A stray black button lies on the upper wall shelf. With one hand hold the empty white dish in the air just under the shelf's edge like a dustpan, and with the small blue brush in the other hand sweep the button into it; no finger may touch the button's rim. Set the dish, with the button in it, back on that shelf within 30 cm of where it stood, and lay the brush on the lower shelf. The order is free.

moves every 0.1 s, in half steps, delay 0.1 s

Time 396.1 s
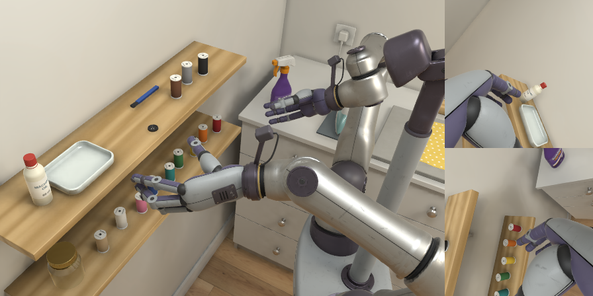C541 R539672490404522484502565576105t516488636i528615637m506616638r482616634 L480639397432515571569481570106t517512636i528385637m506384638r482384634

hold
Rm500498500
Rm500480500r501490502
Rm500458495r504459498
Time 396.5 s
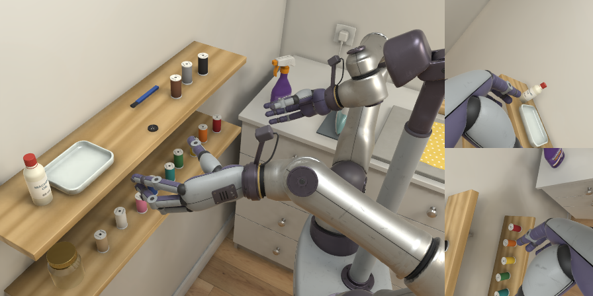C541 R539672490404522484502565576105t516488636i528615637m506610638r483614634 L480639397432515571569481570106t517512636i528385637m505384638r482384634

Rm500436476r506431479
Rm500442461r505432459
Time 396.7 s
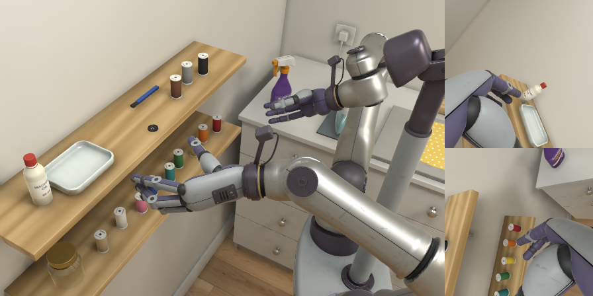C541 R539672490404522484502565576089t516488636i528615637m506572632r486574632 L480639397432515571569481570106t517512636i528385637m506384638r482384634

Rr503460464
Rr501484475
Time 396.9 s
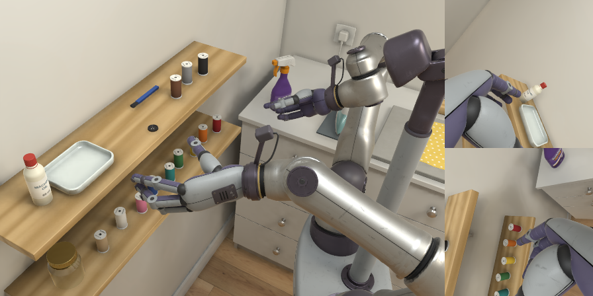C541 R539672490404522484502565576073t517488636i528615637m506539604r489536601 L480639397432515571569481570106t517512636i528385637m505384638r482384634

Rr500495488
Ri500499500r500497493 Li500501500r500501500
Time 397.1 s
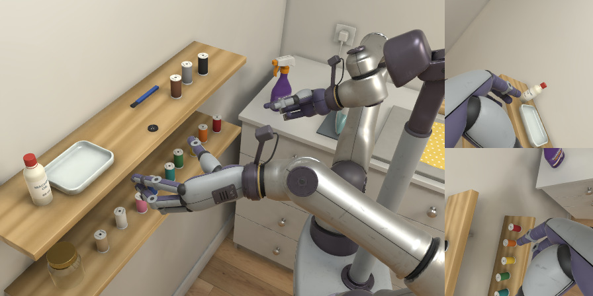C541 R539672490404522484502565576071t517488636i528615637m506537599r489532592 L480639397432515571569481570106t517512636i528385637m505384638r482384634

R492496500499500506500t500506501i499494501 L498502500499500502500t500494501i499506501m500506500r501506500
R477488497499498515500t500511501i499488501 L496502501497502505500t500489501i499511501m500512500r501512500
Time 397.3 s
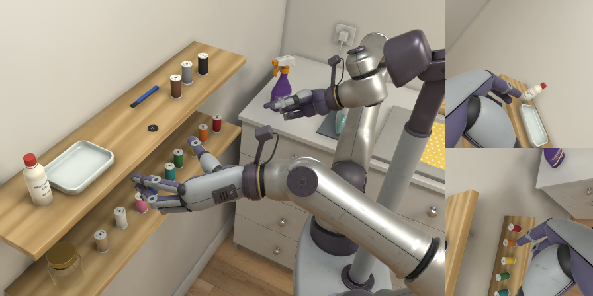C541 R539672490403520484501565576069t517489636i528613638m506537599r489531589 L480639397432515571569482570106t517511636i528387638m505386638r483386634

R457478492498490527500t500512501i499486501r500500499 L490504502495504512500t500488501i499513500m500512500r501512500
R438468482499482537500t500512500i499489500 L484508502490506517500t500488500i499511500m500512500r501512500
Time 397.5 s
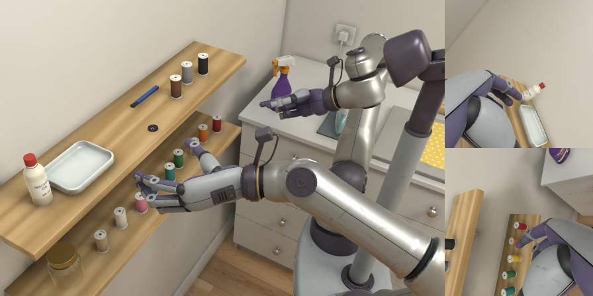C541 R534669489402510481492565576055t517498637i527603639m506537599r489531589 L479639397432514572571486569090t517502637i527396638m505395638r483395634

R428462476503474538500t500510498i499490496 L479510507486510520500t500489500i499510500m500512500r501512500
R426458468510466535500t500510493i499490490 L477510508482514521500t500489500i499512500m500512500r501512500
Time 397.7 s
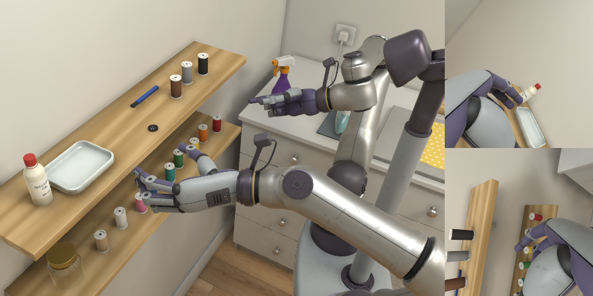C541 R526664486404496473476562575045t517505637i527596638m505537599r489531588 L477640398434513574574495567076t517495637i527402638m505402638r484402634

R435456468518462531500t500511484i499488480 L478510510482516521500t500489500i499511500m500512500r501512500
R443456469521462528500t500512482i499488480 L479510507482518519500t500490500i499511500m500512500r501512500
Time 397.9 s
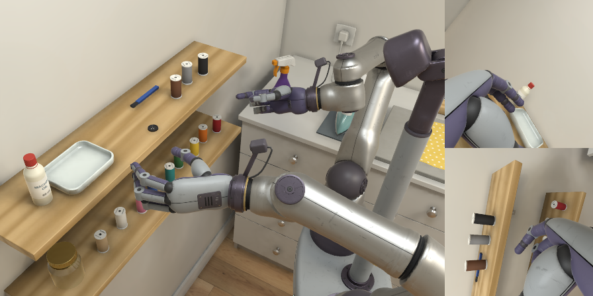C541 R519659482409488460460553575033t517513630i526588628m506537599r489531588 L475641399438513577578505562062t517488637i526410638m505410638r485410634

R451452475525462527500t500511485i499489486 L481510507481518517500t500491500i499512500m500512500r501512500
R458446479529464526500t500510491i499490494 L480508501481518517500t500491500i499512500m500512500r501512500
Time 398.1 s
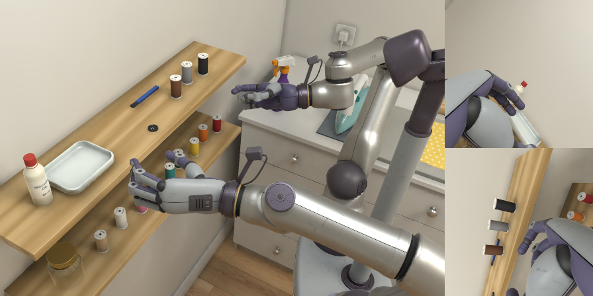C541 R514655479415484449448545573024t517519620i526582618m505537599r489531588 L473642400441514580581513557052t517484637i526415638m506416638r485415634

R461440485529464528500t500510495i499491498 L480506501482518519500t500491500i499513500m500512500r501512500
R462436489532464531500t500502500i500496499m500499499r500500499 L481504496482518519500t500490500i499506500m500505500r500506500
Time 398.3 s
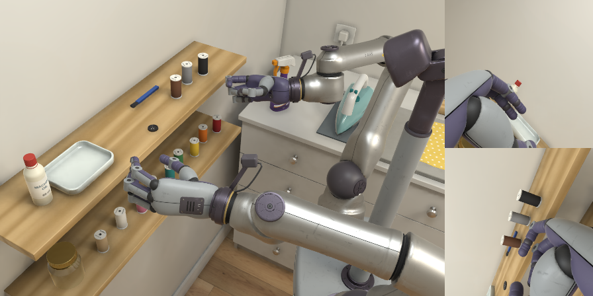C541 R509647476427482434432527568012t517526614i525575614m506537599r489531588 L471644401447516583584524548035t517477637i525425638m506425638r486425634

R461434493532464531500t500506499i499492497m500498495r500499496 L482502494480518519500t500490500i500505500m500505500r500505500
R457436492533460527500t500502499i500499500m500500499r500500501 L482502494478520520500t500493498i499506498m500504499r500502500
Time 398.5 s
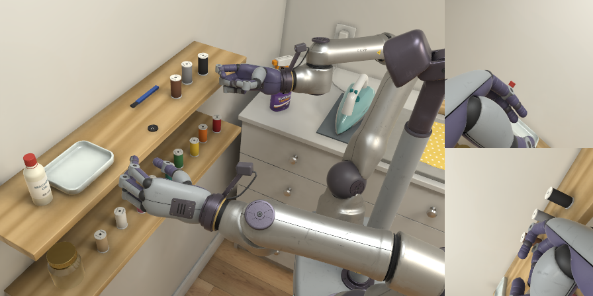C541 R506640474439484423421510561009t517528614i525572613m506536597r489531587 L469644400452519586585534540027t517471637i524428638m506428638r486428634

R441442487531456517500t500504498i500497498m500500499r500500499 L480502495474520521500t500498500i500502500m500503500
R423454480528454504500t500499499i500502501m500501503r500500502 L481502498472520519500t500497499i500502499
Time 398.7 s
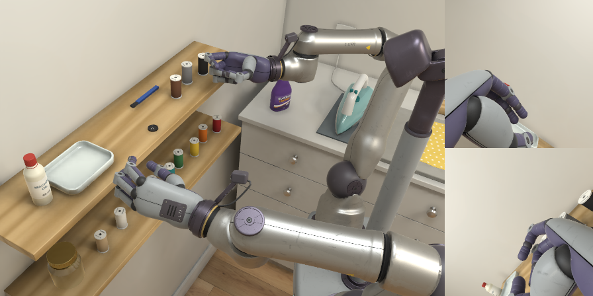C541 R500634473453490412412497547006t517531613i525570613m505536597r489530587 L467645400457524587585544529020t517468636i524432637m505431638r486429634

R403472466522460489500t500499500r500500501 L480502501473520515500t501489498i500505499m500502499
R393486456517470475500t500499500i500502502 L480502503474518510500t500499500i500499500m500499500
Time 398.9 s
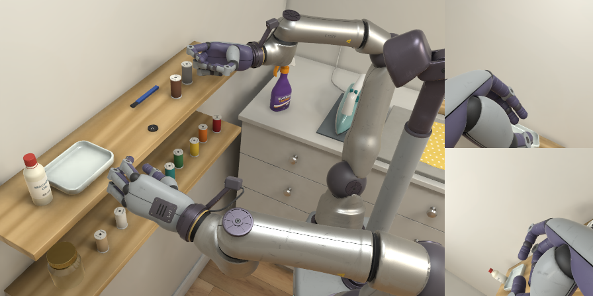C541 R490631469468501405405497532007t517530613i525571613m505536598r489530588 L465645400463531587584552517016t517465636i524433637m505431638r486430634

R390488444516482471500 L481502507473514507500m500499500
R392488436514496472500 L482500509472512505500
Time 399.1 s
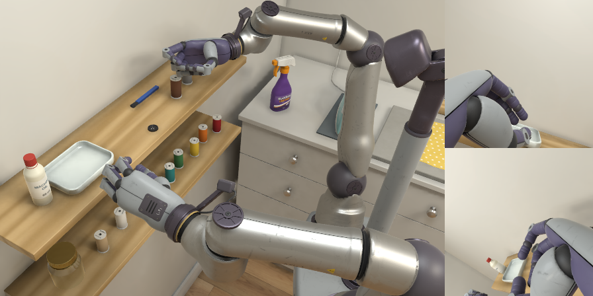C541 R481630465475508403403504525007t517530613i525572614m505536599r489530588 L464646400466537586583555509015t517463636i524433637m506431637r486430634

R399484424512506474500 L480498509474510504500
R403482412511512477500 L478498511472508505500
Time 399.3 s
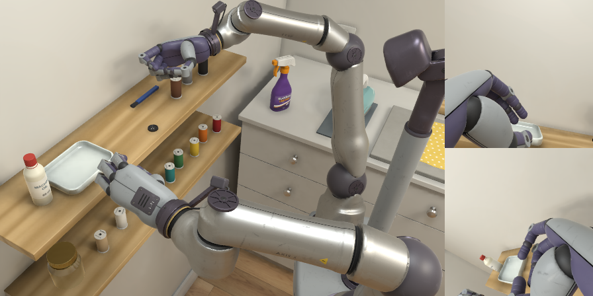C541 R467629455477518404405516526007t517530613i525572614m505536599r489530588 L461646401470547583582557497020t517466636i524431638m505430638r486430634

R417482411514520482500 L477498516468506504500
R432484416517528486500 L476496518466504504500
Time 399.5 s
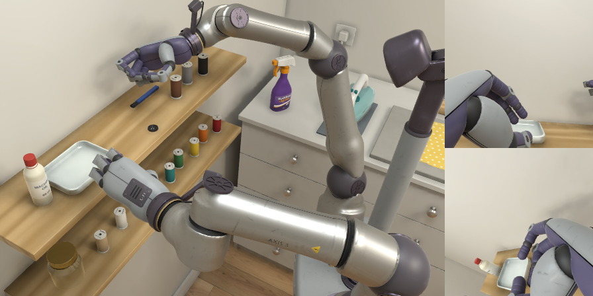C541 R458628445473525407408521532007t517530613i525572614m505536599r489530588 L459646403471557577581557488020t517467636i524431638m505430638r486430634

R451496442526532490500 L476496520462502505500
R469518481536532489500 L477498522460500504500
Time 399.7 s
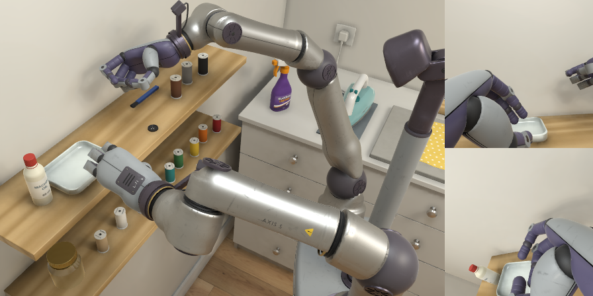C541 R451628438464535414413522545007t517530613i525572614m506536599r489530588 L456647404471567569580556479020t517467636i524431638m506430638r486430634

R484532527542532488500 L481500523460500504500
R494544559546532485500 L482502519462498503500
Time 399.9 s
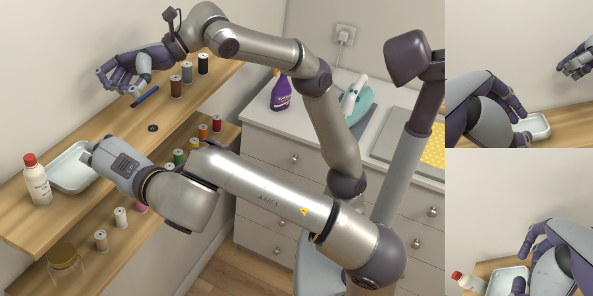C541 R449632441457550425421519558007t517530613i525572614m506536599r489530588 L454647407471576558580553470020t517467636i524431638m506430638r486430634

R508548583547528482500 L483502516466496504500
R518552599548524478500 L483502516468494506500
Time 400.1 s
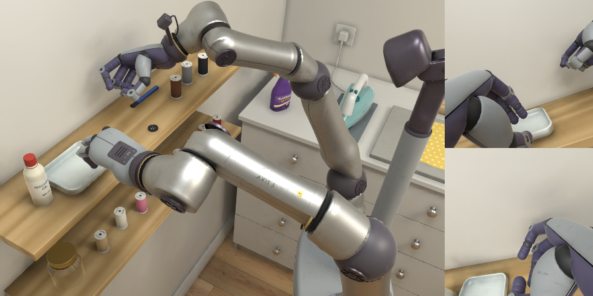C541 R449638450453565440429512569007t517530613i525572614m505536599r489530588 L452647408469583547579549465020t517467636i524431638m506430638r486430634

R524552605543520475500 L485500514471492507500
R530552608543518473500 L485500514473492507500
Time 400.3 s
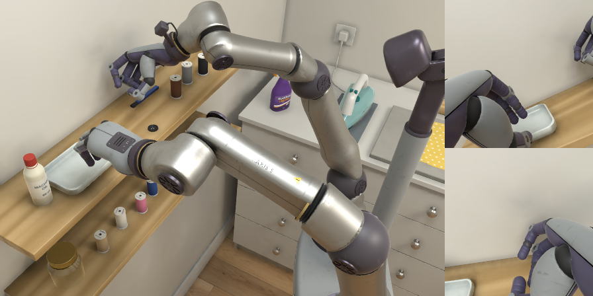C541 R452644462456578456436507576007t517530613i525572614m505536599r489530588 L450648409466587536579547461020t517467636i524431638m506430638r486430634

R533550601539514474500 L484502512479494505500
R529546588531510474500 L482506512483496504500
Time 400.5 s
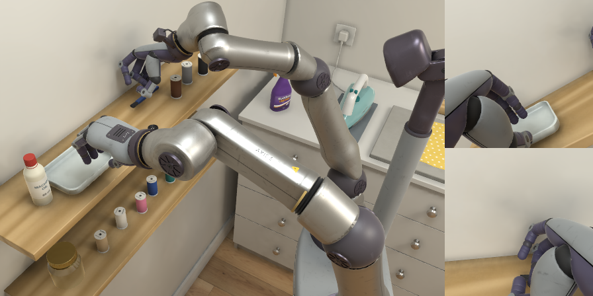C541 R456650474461587470441501581007t517530613i525572614m506536599r489530588 L448648410464589528579545459020t517467636i524431638m506430638r486430634

R520538567522508480500 L482510511486496503500
R508530543515506486500 L483512508490498502500
